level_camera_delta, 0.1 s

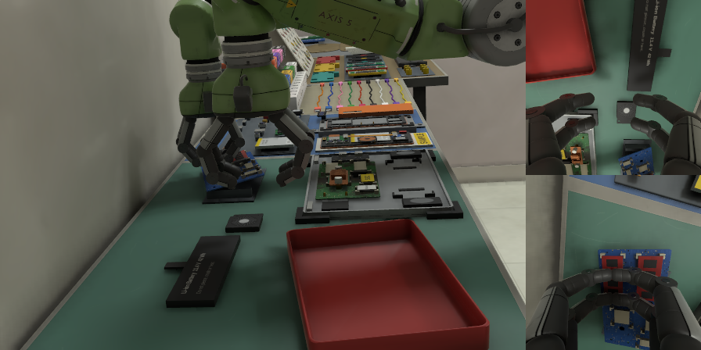R -111 302 1087, -1 100 0, 99 1 14, 0, tips 18 -7 130, 18 4 130, -18 4 129, -18 -7 130. L -26 246 784, 0 100 0, -99 0 12, 48, tips 18 32 132, 18 -32 131, -18 -32 131, -18 32 131. Base. Camera 324, -2 29 96, 100 8 0

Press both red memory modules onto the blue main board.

R505516501500500499500t500517488i500476481m500476482r500526481 L499500500500500500501t500500499i500500500m500500500r500500500 B500500500
